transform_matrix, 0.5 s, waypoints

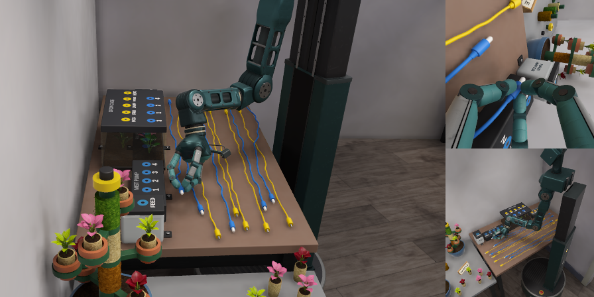R 473 232 852, 56 68 -48, 65 1 76, 10, tips 0 -14 151, 9 5 150, -13 8 152. Base. Camera 954 1228 1529, -46 -77 -45, -88 47 8
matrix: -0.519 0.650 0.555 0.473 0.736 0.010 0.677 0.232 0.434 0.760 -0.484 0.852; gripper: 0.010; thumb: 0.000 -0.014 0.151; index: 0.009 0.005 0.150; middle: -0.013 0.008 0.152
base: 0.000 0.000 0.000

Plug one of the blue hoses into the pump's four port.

matrix: -0.663 0.416 0.623 0.492 0.721 0.129 0.681 0.206 0.202 0.900 -0.385 0.853; gripper: 0.000; thumb: 0.000 -0.011 0.150; middle: -0.009 0.004 0.150
base: 0.000 0.000 -0.001
